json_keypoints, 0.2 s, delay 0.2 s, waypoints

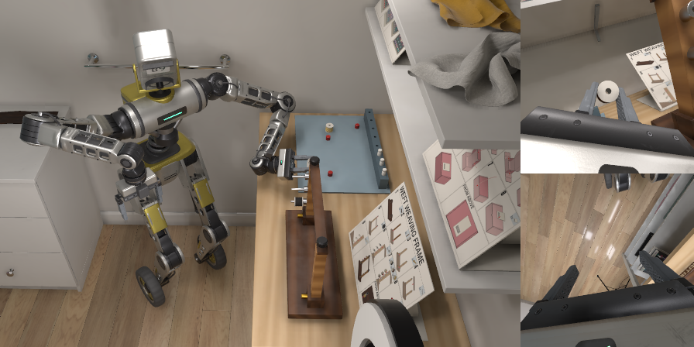R 376 -275 272, 0 0 -100, 0 100 0, 110. L 469 349 172, 79 54 31, 61 -60 -52, 32. Base. Camera 1466 -664 1437, -58 45 -68, 62 79 0
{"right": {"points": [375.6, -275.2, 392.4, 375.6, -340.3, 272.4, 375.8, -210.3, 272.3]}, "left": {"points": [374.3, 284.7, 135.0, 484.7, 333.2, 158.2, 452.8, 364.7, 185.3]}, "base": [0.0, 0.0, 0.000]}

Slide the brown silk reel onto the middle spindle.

{"right": {"points": [375.6, -275.2, 392.4, 375.6, -340.3, 272.5, 375.8, -210.3, 272.4]}, "left": {"points": [378.5, 199.7, 110.2, 489.0, 233.9, 148.4, 464.8, 255.6, 175.6]}, "base": [0.5, 0.0, 0.000]}
